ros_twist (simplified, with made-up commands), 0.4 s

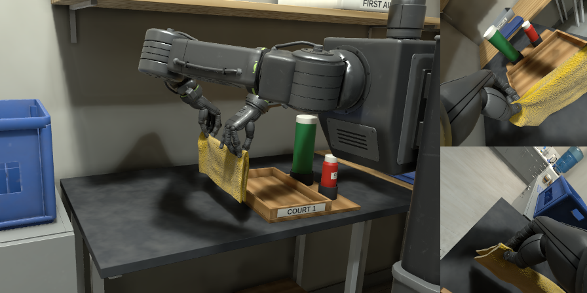R 370 140 189, -1 -3 -100, 15 99 -3, 0, tips 15 32 104, 21 44 106, 4 44 105, -11 39 102, -24 74 92. L 566 114 190, 2 2 -100, 8 100 2, 5, tips 13 -36 103, 17 -52 106, 3 -55 104, -11 -49 102, -23 -50 92. Base. Camera -459 749 468, 81 -53 -25, -54 -84 4

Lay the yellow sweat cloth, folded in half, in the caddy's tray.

right_twist: {linear: {x: 0.006, y: -0.177, z: -0.065}, angular: {x: -0.06, y: -0.03, z: -0.04}}
right_gripper: {position: 0.000}
right_thumb: {thumb_x: 0.000, thumb_y: 0.000, thumb_z: 0.000}
right_index: {index_x: 0.000, index_y: 0.000, index_z: 0.000}
right_middle: {middle_x: 0.000, middle_y: 0.000, middle_z: 0.000}
right_ring: {ring_x: 0.000, ring_y: 0.000, ring_z: 0.000}
right_little: {little_x: 0.000, little_y: 0.000, little_z: 0.000}
left_twist: {linear: {x: 0.003, y: -0.201, z: -0.064}, angular: {x: -0.01, y: 0.01, z: -0.09}}
left_gripper: {position: 0.000}
left_thumb: {thumb_x: 0.000, thumb_y: 0.000, thumb_z: 0.000}
left_index: {index_x: 0.000, index_y: 0.000, index_z: 0.000}
left_middle: {middle_x: 0.000, middle_y: 0.000, middle_z: 0.000}
left_ring: {ring_x: 0.000, ring_y: 0.000, ring_z: 0.000}
left_little: {little_x: 0.000, little_y: 0.000, little_z: 0.000}
cmd_vel: {linear: {x: 0.000, y: 0.000}, angular: {z: 0.000}}
